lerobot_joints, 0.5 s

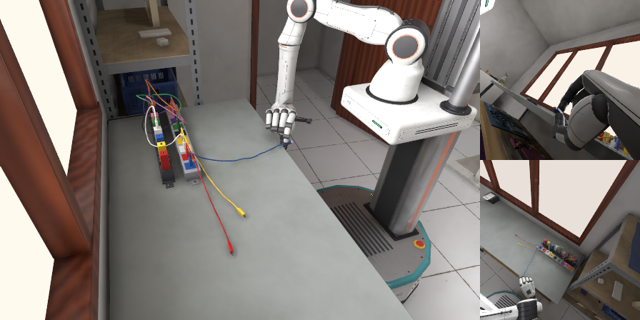R joints 46 72 108 -63 -128 43, 447 -16 7, 45 79 -41, 16 39 91, 0, tips 25 53 154, 26 78 157, 9 64 89, -15 61 80, -31 59 72. Torso joints 566. Base. Camera 882 820 651, -25 -76 -61, -95 31 0
{"j1.pos": 46.2, "j2.pos": 71.9, "j3.pos": 107.8, "j4.pos": -62.5, "j5.pos": -128.5, "j6.pos": 43.4, "grip.pos": 0, "thumb_x.pos": 24.7, "thumb_y.pos": 53.1, "thumb_z.pos": 153.9, "index_x.pos": 26.2, "index_y.pos": 78.0, "index_z.pos": 156.8, "middle_x.pos": 9.1, "middle_y.pos": 64.2, "middle_z.pos": 89.2, "ring_x.pos": -14.5, "ring_y.pos": 60.8, "ring_z.pos": 79.7, "little_x.pos": -30.9, "little_y.pos": 59.1, "little_z.pos": 72.3, "t1.pos": 565.7, "forward.pos": 0.0, "left.pos": 0.0, "turn_left.pos": 0.0}

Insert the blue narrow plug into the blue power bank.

{"j1.pos": 43.2, "j2.pos": 60.1, "j3.pos": 111.9, "j4.pos": -78.1, "j5.pos": -109.4, "j6.pos": 42.1, "grip.pos": 0, "thumb_x.pos": 25.5, "thumb_y.pos": 57.6, "thumb_z.pos": 152.1, "index_x.pos": 27.2, "index_y.pos": 72.4, "index_z.pos": 153.4, "middle_x.pos": 9.1, "middle_y.pos": 63.6, "middle_z.pos": 89.5, "ring_x.pos": -14.8, "ring_y.pos": 61.2, "ring_z.pos": 79.1, "little_x.pos": -30.2, "little_y.pos": 58.9, "little_z.pos": 72.9, "t1.pos": 565.7, "forward.pos": 0.0, "left.pos": 0.0, "turn_left.pos": 0.0}
